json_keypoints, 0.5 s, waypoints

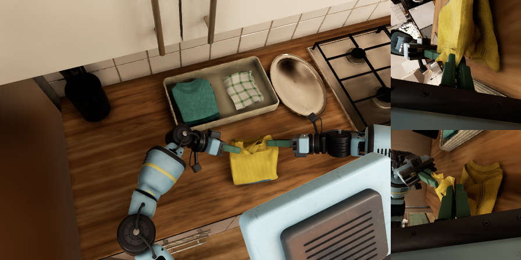R 550 -88 996, 42 83 -36, 35 -52 -78, 4. L 562 34 995, -29 -85 -44, 63 17 -76, 4. Base. Camera 251 277 1944, 40 -13 -91, -29 -96 1
{"right": {"points": [498.9, -188.2, 1039.9, 545.5, -82.4, 1005.7, 553.7, -94.6, 987.2]}, "left": {"points": [596.2, 136.6, 1046.8, 569.7, 36.3, 985.3, 554.3, 32.0, 1003.7]}, "base": [0.0, 0.0, 0.000]}

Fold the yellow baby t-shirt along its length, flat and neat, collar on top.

{"right": {"points": [511.1, -186.0, 1030.2, 558.2, -81.5, 993.2, 562.8, -92.1, 975.3]}, "left": {"points": [608.5, 139.7, 1037.3, 575.5, 42.0, 975.0, 563.6, 36.9, 993.2]}, "base": [-0.3, 0.0, 0.000]}
